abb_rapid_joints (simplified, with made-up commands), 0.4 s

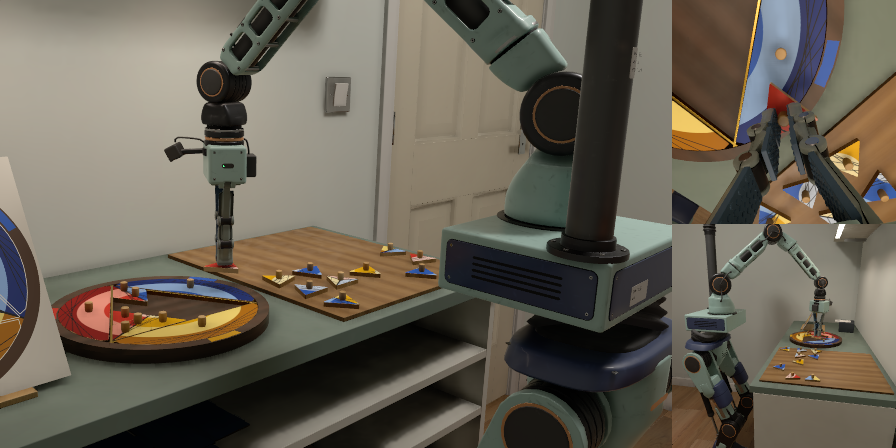R joints -23 41 -6 96 6 43 -43, 526 172 87, 0 0 -100, 85 -52 0, 11. Torso joints 397. Base. Camera -410 918 410, 66 -72 -22, -73 -68 4
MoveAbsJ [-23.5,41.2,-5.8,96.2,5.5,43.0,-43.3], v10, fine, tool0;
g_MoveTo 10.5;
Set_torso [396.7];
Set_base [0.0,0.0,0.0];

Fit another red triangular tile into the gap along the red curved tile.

MoveAbsJ [-26.1,48.7,2.4,81.1,-2.0,50.0,-63.3], v300, fine, tool0;
g_MoveTo 6.8;
Set_base [0.0,0.2,0.0];
